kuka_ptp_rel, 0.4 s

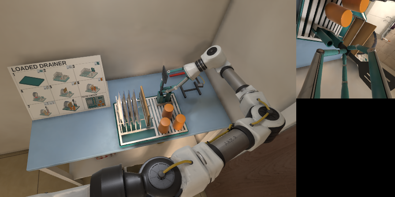R joints 78 79 -92 74 -39 84 74, 485 -376 156, -1 76 -65, -1 65 76, 10, tips 0 -2 193, 15 4 198, -16 4 198. Torso joints 385. Base. Camera -11 -147 899, 51 -16 -84, -22 -97 5

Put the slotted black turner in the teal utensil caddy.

PTP_REL {A1 -0.98, A2 -0.27, A3 -0.16, A4 -0.37, A5 0.26, A6 -0.63, A7 -0.95}
GRIP(0.0)
